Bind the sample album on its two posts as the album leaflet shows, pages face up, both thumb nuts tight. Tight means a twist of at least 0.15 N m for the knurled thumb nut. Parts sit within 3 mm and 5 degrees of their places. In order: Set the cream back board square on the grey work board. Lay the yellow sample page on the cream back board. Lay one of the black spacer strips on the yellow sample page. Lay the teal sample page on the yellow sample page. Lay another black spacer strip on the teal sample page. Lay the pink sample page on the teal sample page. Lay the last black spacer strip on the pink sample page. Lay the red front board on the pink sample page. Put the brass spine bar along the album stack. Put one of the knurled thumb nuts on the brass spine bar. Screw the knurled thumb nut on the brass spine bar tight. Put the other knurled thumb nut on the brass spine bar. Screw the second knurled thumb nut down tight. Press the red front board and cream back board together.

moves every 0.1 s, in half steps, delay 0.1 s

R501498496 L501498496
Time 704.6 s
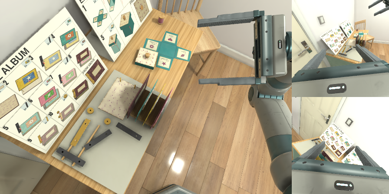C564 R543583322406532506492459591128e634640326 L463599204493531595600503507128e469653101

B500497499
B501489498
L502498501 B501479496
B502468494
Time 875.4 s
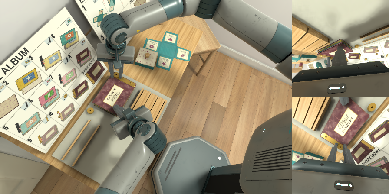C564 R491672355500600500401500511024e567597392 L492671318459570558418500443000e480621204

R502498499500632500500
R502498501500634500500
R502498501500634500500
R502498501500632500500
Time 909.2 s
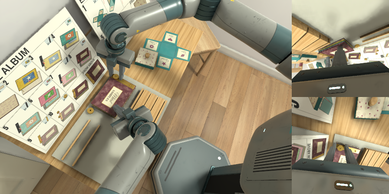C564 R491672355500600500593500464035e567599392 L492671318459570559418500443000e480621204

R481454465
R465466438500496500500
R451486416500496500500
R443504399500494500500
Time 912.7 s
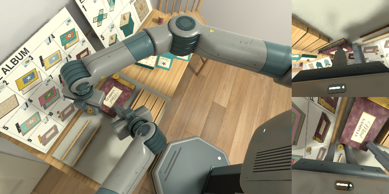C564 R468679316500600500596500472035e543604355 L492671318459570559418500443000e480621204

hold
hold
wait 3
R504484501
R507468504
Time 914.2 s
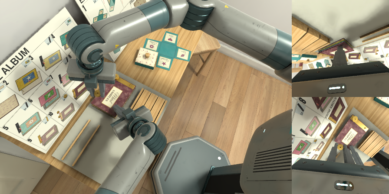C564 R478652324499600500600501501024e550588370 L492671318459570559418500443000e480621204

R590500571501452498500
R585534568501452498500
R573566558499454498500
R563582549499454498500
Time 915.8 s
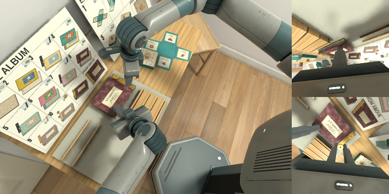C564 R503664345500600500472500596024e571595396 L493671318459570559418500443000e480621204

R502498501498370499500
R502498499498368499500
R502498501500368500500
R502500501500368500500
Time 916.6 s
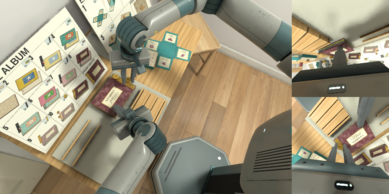C564 R503664345500600500406500465024e571595396 L493671318459570559418500443000e480621204

R502498501500370500500
R502498501500370500500
R502498501500368500500
R502498501500372500500
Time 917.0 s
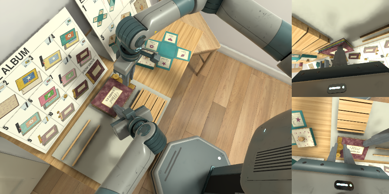C564 R503664345500600500461500408024e571595396 L492671318459570559418500443000e480621204

R502498501500390500500
R501500498500416500500
R501504498500450500500
R502508501
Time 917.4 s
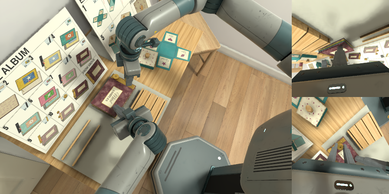C564 R503664345501600500530500404024e571595396 L493671318459570559418500443000e480621204

R502512501
R502512501
R502508499499500502500
hold
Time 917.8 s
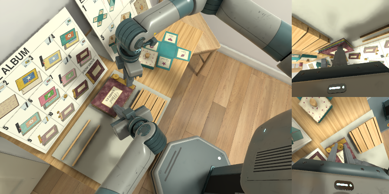C564 R503666345501600500539500408024e571596396 L493671318459570559418500443000e480621204

hold
hold
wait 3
R507500504500498500500
R512502508
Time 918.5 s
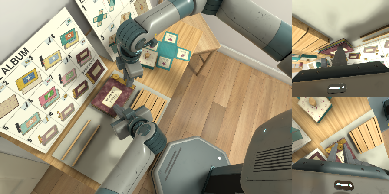C564 R503667345500600500539500408024e571596396 L493671318459570559418500443000e480621204

R518504511500496500500
R520506512
R514506508
R507508504
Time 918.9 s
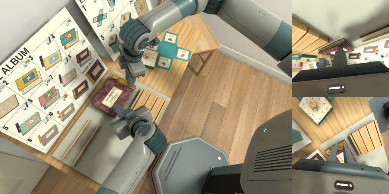C564 R505668347500600500540500409024e573597398 L493671318459570559418500443000e480621204

R502508501
R500510500
R501510498
R502510499
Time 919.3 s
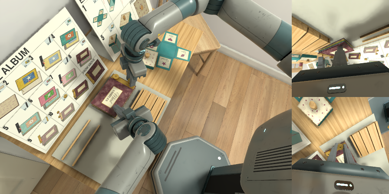C564 R506670347500600500541500409024e574598398 L493671318459570559418500443000e480621204

R502508499
R502508499
R502508499
hold
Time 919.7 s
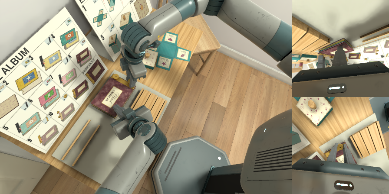C564 R506671347500600500540500409024e574599398 L493671318459570559418500443000e480621204

hold
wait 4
R501502498500522500500
R501502498500548500500
R501502498500584500500e495498496
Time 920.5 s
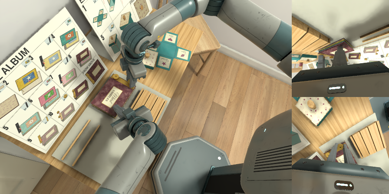C564 R506671347500600500538500407024e574599398 L493671318459570559418500443000e480621204

R501502498500608500500
R501502496500624500500
R499502496500630500500
R497502497500632500500
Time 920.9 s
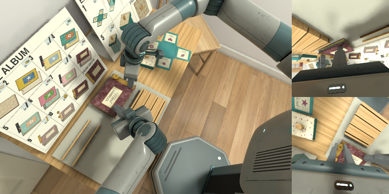C564 R507671347500600500479500402024e574599398 L493671318459570559418500443000e480621204

R497502497500632500500
R497502497500632500500
R499502498500632500500
R497502497501632502500
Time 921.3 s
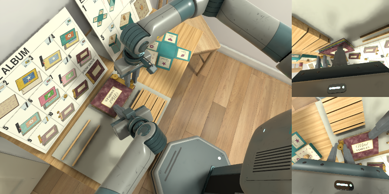C564 R506671347501600500414501448024e573600398 L493671318459570559418500443000e480621204

R496502499501632502500
R496502499501632502500
R496502501499632502500
R495502503499632502500
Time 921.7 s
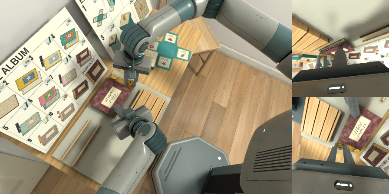C564 R506671346501600500404500527024e573601398 L493671318459570559418500443000e480621204

R498502501500632500500
R498502501502632501500
R498502501502632501500e499506498
R499502502501632502500
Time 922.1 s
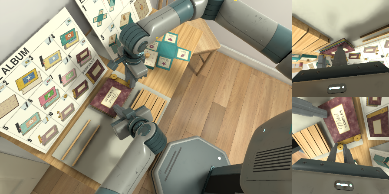C564 R506671347501600500454500589024e573603397 L493671318459570559418500443000e480621204

R499502502499632502500
R499502502499632502500
R499502504500632500500
R501502504500632500500
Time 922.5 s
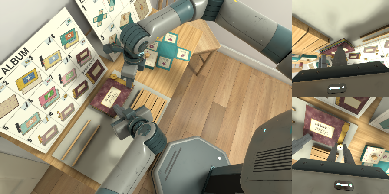C564 R505671347500600500533500595024e573605398 L493671318459570559418500443000e480621204

R503502503502630501500
R503502503502630501500
R504502501501632498500e499508498
R504502501501632498500
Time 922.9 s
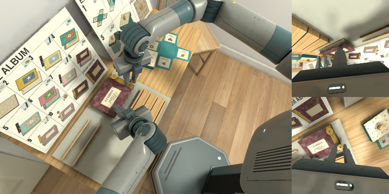C564 R506671347500600500591500542024e574607398 L493671318459570559418500443000e480621204

R504502501500628500500
R504502499500608500500
R502502501500584500511
R502502501501550498500
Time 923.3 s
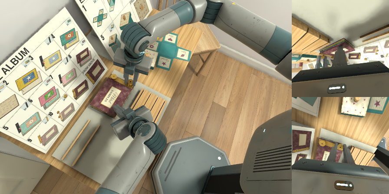C564 R506671347500600500594500466024e574608398 L493671318459570559418500443000e480621204

hold
hold
hold
hold
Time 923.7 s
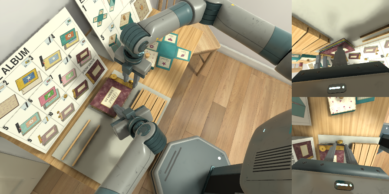C564 R506672347501600500584499446035e574609397 L492671318459570559418500443000e480621204

hold
hold
R501500498
hold
hold
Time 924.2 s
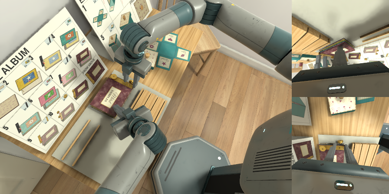C564 R506672347501600500584499446035e574609397 L493671318459570559418500443000e480621204

hold
R501498498
R499498498500498500500
R499498498500478500500
R501498498500452500500
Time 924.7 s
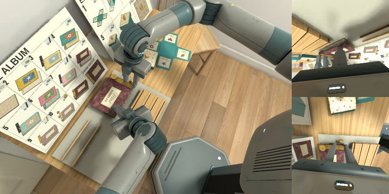C564 R506672347501600500585499447035e574609397 L493671318459570559418500443000e480621204

R502498499499418502500
R502500499499390502500
R502500501500374500500
R502500501500370500500
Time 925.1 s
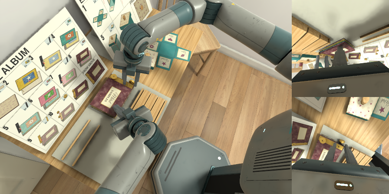C564 R506672347500600500600500498035e574608397 L493671318459570559418500443000e480621204

R500498500500368500500
R502498501500368500500
R502498499500368500500
R502498499500368500500
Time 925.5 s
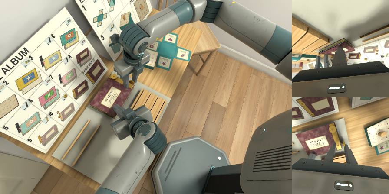C564 R506672347501600500570499572035e573606397 L493671318459570559418500443000e480621204

R500498500500368500500
R500498500500368500500e496486499
R502500501498368499500
R502498501498368499500
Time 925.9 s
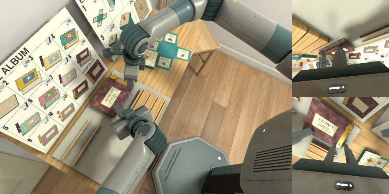C564 R506672347500600501495499600035e573604397 L493671318459570559418500443000e480621204

R502498501498368499500
R501498498500368500500
R502500499500368500500
R502500499500368500500
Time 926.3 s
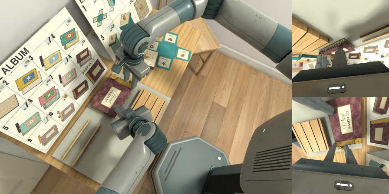C564 R506672347500600500423500564035e573603398 L493671318459570559418500443000e480621204

R502498501500368500500
R500498500500368500500
R500498500500368500500
R500498500498368499500
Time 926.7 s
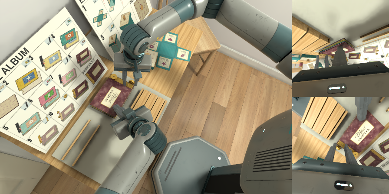C564 R506672347500600500401500487035e573601398 L493671318459570559418500443000e480621204

R502498501500368500500e498486499
R502498501500368500500
R502498499500368500500
R502500499500368500500
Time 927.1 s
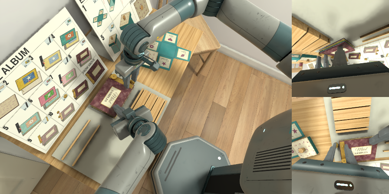C564 R506672347500600500442500418035e573599398 L493671318459570559418500443000e480621204

R502500501500368500500
R502500501500372500500
R500498500500390500500
R501498498500416500500
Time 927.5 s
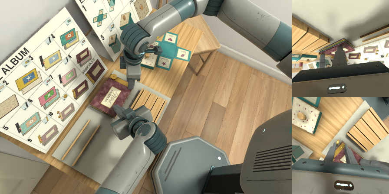C564 R506672347500600500519500402035e573599398 L493671318459570559418500443000e480621204

R501498498500450500500
hold
R502498501
R502498501502500501465
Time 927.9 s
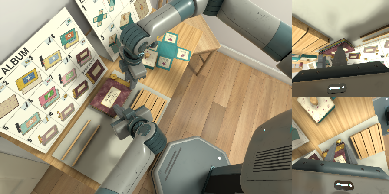C564 R506672346500600500547500412035e573599398 L493671318459570559418500443000e480621204

hold
R502500501500500500500
hold
R502500501500504500500
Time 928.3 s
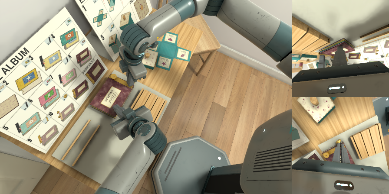C564 R506672347500600500547500412003e573598398 L493671318459570559418500443000e480621204

R502500501500524500500
R502500501500548500500
R500500500500582500500
R499500502500610500500
